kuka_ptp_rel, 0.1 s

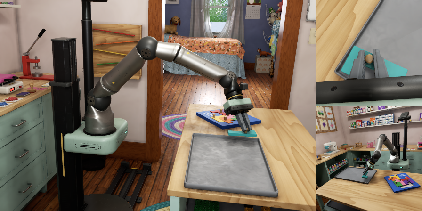R joints 25 41 29 79 -67 54 87, 720 -190 82, 37 -54 -76, -82 -57 0, 13. Torso joints 336. Base. Camera 564 -1468 524, -15 95 -28, 99 16 3

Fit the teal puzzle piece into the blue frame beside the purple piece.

PTP_REL {A1 0.76, A2 -0.87, A3 0.90, A4 1.75, A5 -0.21, A6 -2.68, A7 -2.46}
GRIP(0.0)
